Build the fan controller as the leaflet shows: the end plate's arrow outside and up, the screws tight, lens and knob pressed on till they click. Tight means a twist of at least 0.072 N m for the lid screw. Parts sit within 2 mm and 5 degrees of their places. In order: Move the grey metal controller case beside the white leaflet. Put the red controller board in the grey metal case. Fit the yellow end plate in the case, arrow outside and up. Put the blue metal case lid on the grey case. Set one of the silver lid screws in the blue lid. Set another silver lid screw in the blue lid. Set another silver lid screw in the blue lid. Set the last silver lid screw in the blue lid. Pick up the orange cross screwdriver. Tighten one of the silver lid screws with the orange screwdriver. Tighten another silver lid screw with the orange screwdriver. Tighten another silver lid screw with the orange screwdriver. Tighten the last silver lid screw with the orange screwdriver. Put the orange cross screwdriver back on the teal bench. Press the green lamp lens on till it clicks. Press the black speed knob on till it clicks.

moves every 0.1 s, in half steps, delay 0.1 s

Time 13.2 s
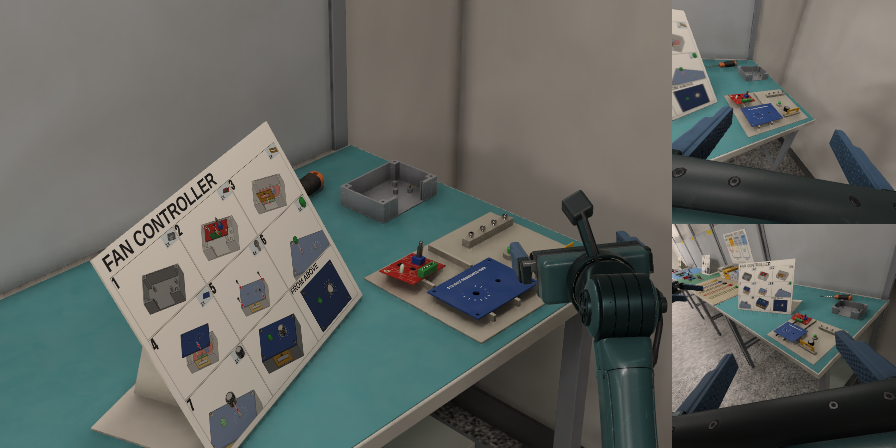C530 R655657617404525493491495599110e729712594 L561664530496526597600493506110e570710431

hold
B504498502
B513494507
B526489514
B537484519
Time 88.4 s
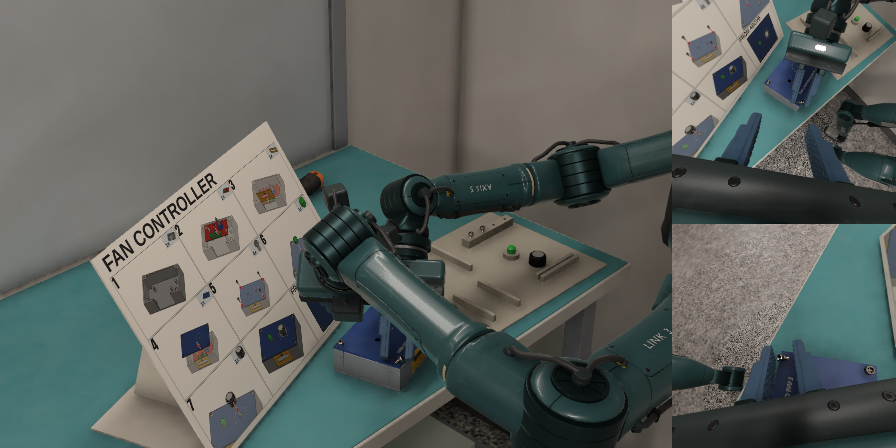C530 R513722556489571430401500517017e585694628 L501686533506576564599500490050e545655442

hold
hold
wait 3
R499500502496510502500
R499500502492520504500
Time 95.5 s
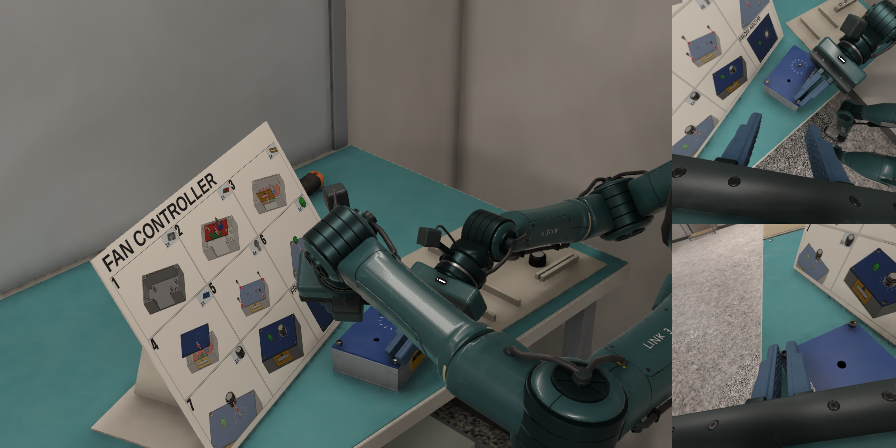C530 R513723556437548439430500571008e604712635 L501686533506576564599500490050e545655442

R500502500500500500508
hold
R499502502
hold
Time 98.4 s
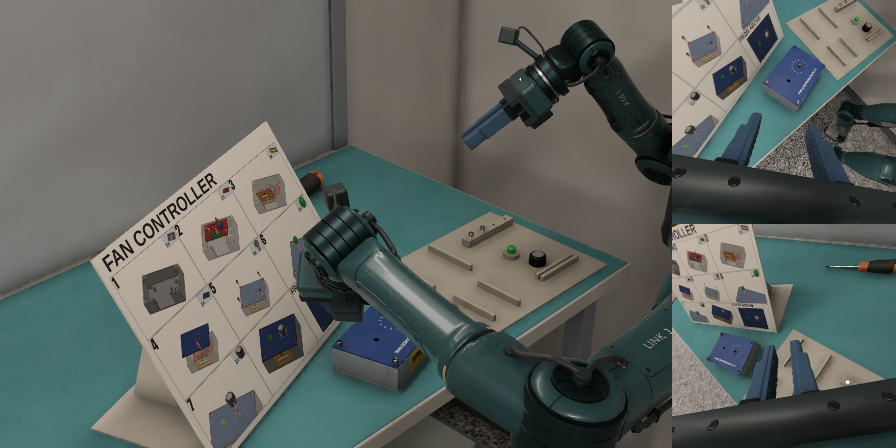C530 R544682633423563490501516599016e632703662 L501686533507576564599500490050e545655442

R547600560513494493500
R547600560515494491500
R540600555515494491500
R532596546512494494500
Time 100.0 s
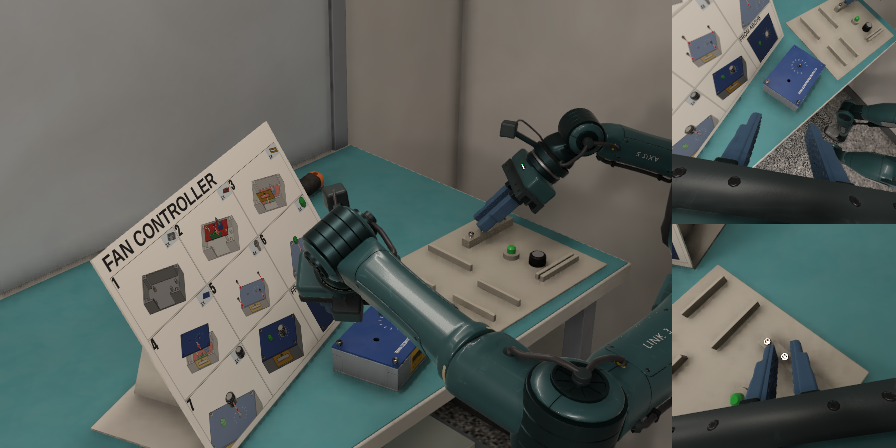C530 R552727652430571495493500600016e662711657 L501686533506576564599500490050e545655442

R500502500
hold
R500500500
hold
R500500500500500500484
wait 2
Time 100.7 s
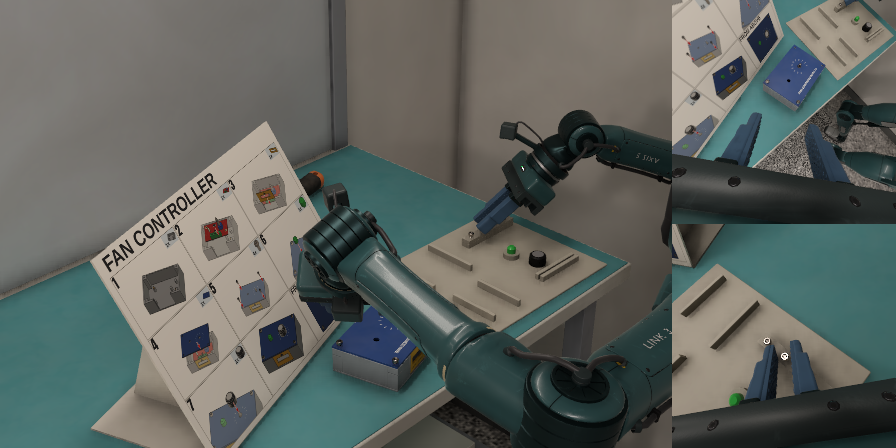C530 R552727652430571495493500600016e662711657 L501686533507576564599500490050e545655442

R500500500
hold
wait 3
R500478500
R500454500
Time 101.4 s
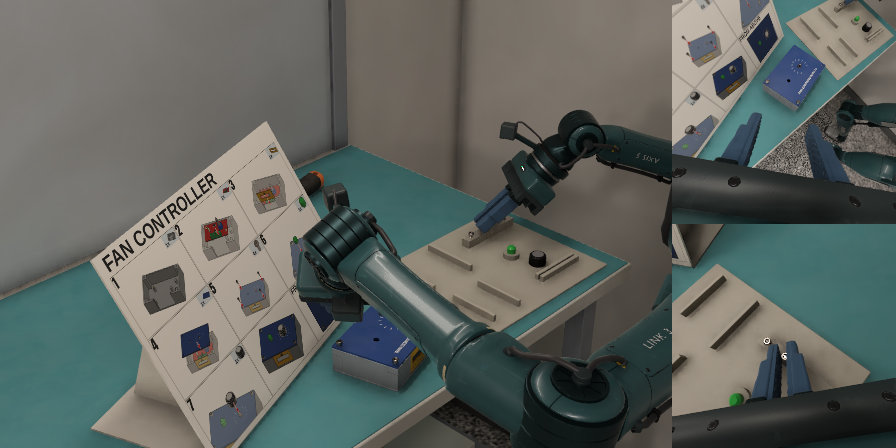C530 R552727652430571495493500600008e662711657 L501686533507576564599500490050e545655442

R501438498e482488513
R503428492499502502500
R512428469494512501500
R522432443490522497500
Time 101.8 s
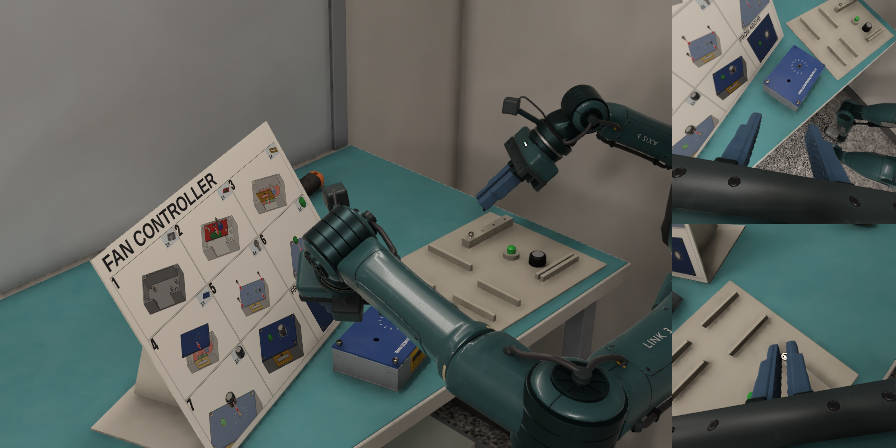C530 R552714651429570495494500600008e659708660 L501686533506576564599500490050e545655442

R522434421488528496500
R514436409490526497500
R486454399491516498500
R458474389493504499500e373492483
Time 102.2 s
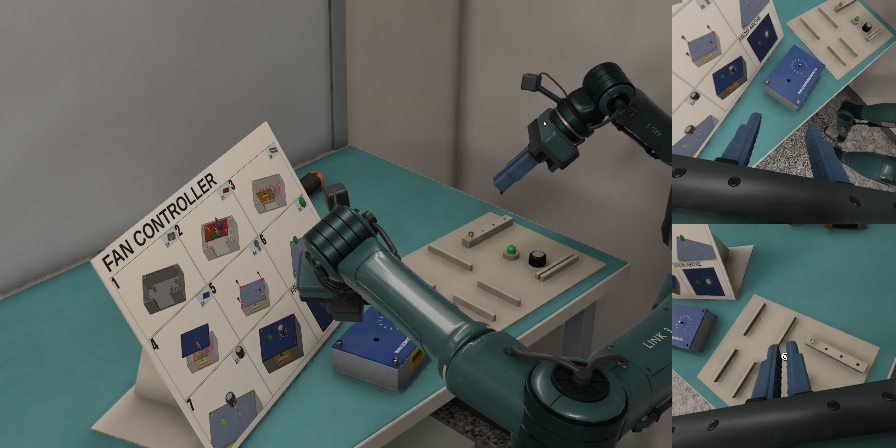C530 R557699635430571503513508599008e646709660 L501686533506576564599500490050e545655442

R435492389496490502500e389474488
R425506399499480502500e409484476
R413522410503470502500
R406534420505462504500
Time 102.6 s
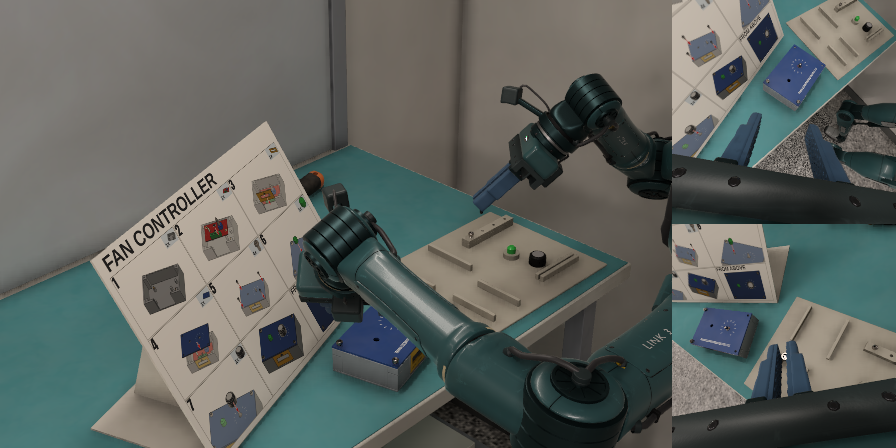C530 R544697612430572498509511599008e620706655 L501686533506577564599500490050e545655442

R402540427506454505500
R403544435508450506500
R409550450508446506500
R421554468509448505500
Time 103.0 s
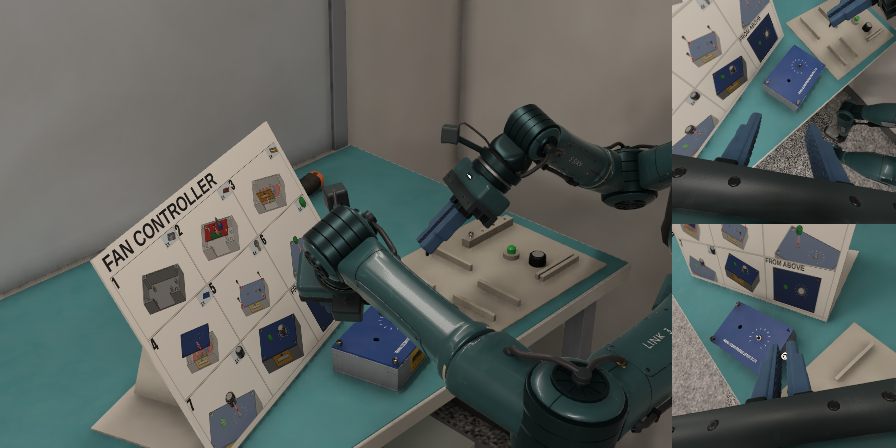C530 R522706596432571480476505597008e608706648 L501686533506577564599500490050e545655442

R451552484505466504500
R481546495502484504500
R494528501
R498510503500500500500
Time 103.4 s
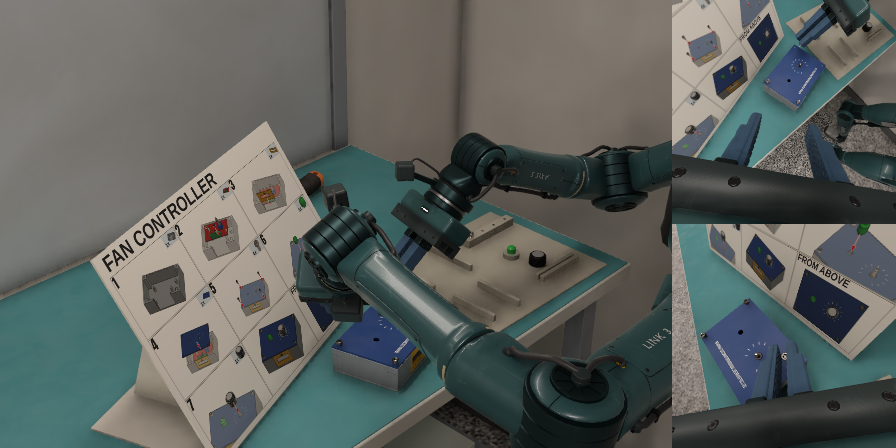C530 R511717591438571466451500587008e605705645 L501686533506576564599500490050e545655442

hold
hold
R495504509
R491508518
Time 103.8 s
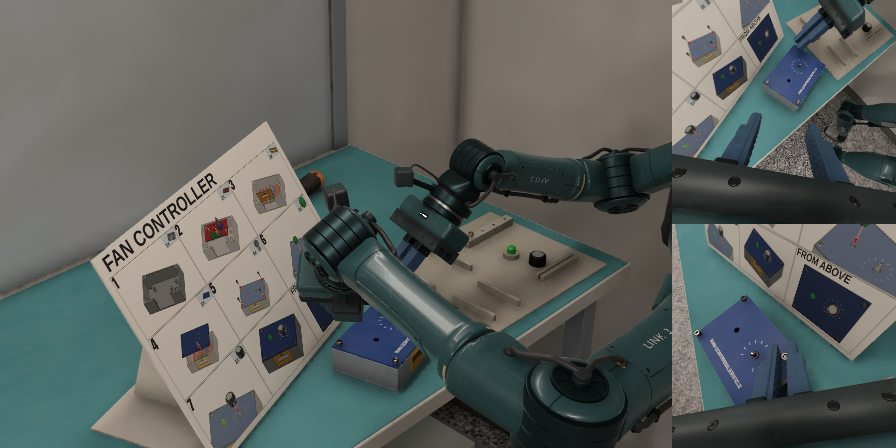C530 R511718591438571466451500587008e605705645 L501686533506576564599500490050e545655442

R492510514
R496512505
R500510500
hold
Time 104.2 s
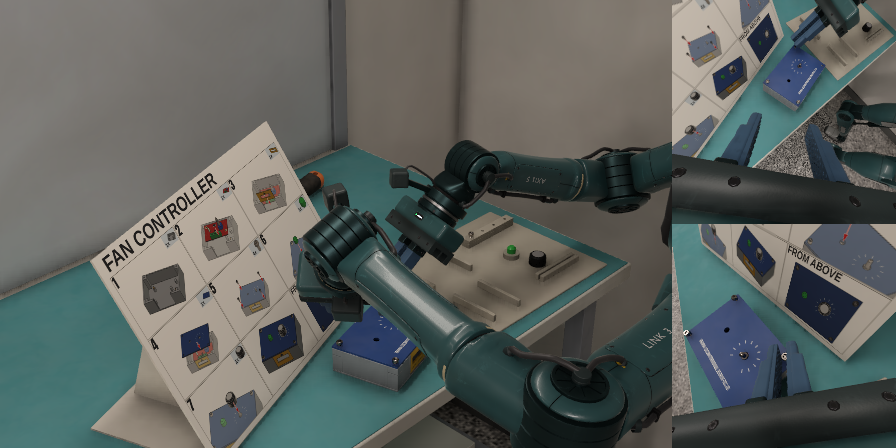C530 R509720594438571466451500587008e606706645 L501686533507576564599500490050e545655442

hold
hold
R500504500
R500506500
R500506500
